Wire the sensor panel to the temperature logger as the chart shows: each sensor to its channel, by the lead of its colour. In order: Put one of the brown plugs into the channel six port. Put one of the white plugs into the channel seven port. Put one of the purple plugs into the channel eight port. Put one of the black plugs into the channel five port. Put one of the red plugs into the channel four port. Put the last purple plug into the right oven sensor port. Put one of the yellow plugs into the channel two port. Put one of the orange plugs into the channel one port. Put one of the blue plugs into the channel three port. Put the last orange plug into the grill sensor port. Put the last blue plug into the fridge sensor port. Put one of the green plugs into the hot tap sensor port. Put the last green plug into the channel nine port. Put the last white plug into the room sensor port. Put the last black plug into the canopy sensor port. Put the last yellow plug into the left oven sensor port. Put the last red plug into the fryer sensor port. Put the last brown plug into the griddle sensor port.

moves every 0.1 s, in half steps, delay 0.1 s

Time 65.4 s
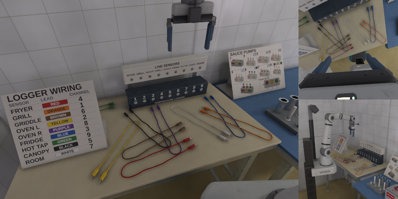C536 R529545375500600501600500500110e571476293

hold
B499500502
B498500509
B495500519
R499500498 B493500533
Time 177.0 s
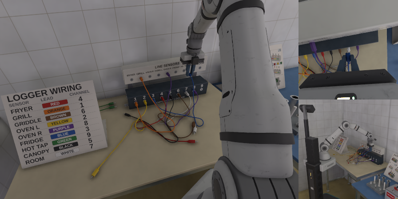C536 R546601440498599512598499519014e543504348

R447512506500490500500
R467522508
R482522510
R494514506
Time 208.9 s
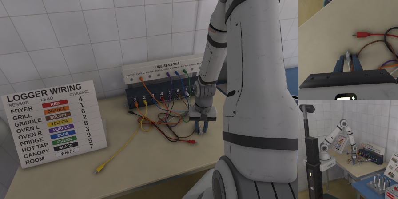C536 R552643374506600496401507515026e545499342

R500506500500500500474
hold
hold
hold
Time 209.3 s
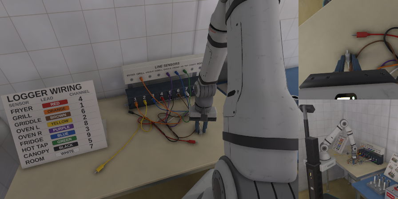C536 R552643374505600496401506515017e545499342

hold
hold
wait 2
R503484503498504499500
R505462511498512499500
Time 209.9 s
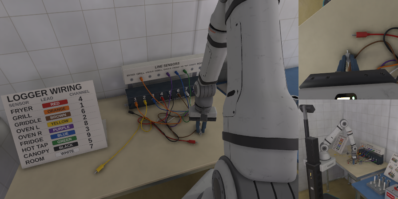C536 R552643374505600496401506515014e545499342

R511438530500532500500
R515424548500552500500
R520416565501568502500
R523414575501578502500
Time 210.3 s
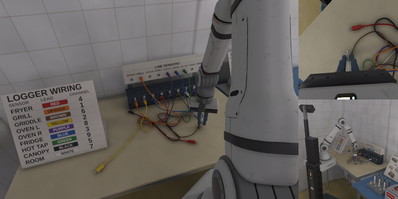C536 R554632380505600495407506535014e546494336

R524418578501582502500
R524426578500582500500
R524442580500580500500
R524456580502580499500
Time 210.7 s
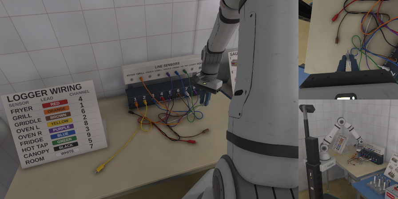C536 R558615395500600494440505580013e548492333

R524466580502582499500
R525470582502582499500
R525474582502582499500
R527476582504582499500
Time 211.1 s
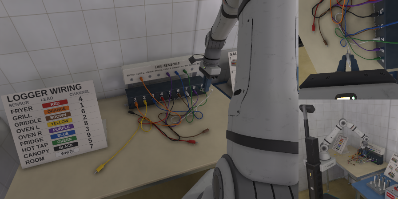C536 R563607412497600496493504600013e551497339

R526476580504582499500
R524478580502582499500
R525480582501580498500
R523484581501580498500
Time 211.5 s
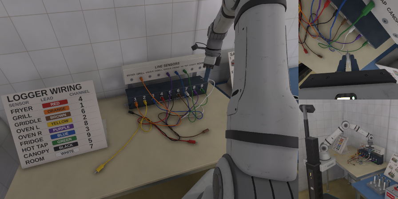C536 R568602428496600500549502587013e554504346

R519488576501578498500
R513494571501574498500
R508502560501560498500
R502510548501546498500
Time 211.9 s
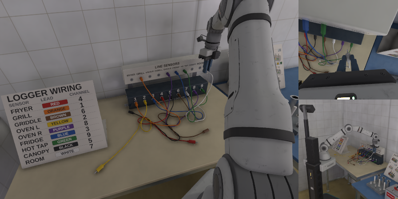C536 R572599444498600502588501548013e555515355

R499518532502528499500
R496522522502514499500
R497514511
R499506504500502500500
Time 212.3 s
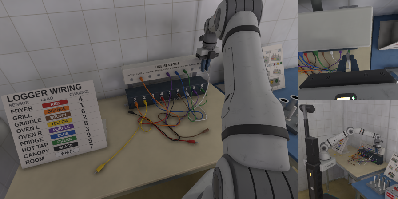C536 R572602452499600503596500527014e555523361

hold
hold
hold
hold
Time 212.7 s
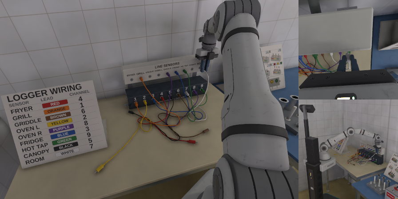C536 R572603452499600503597500526014e555524361

hold
R500498508498500499500
R500496515496502499500
R499498517496502499500
R498500515
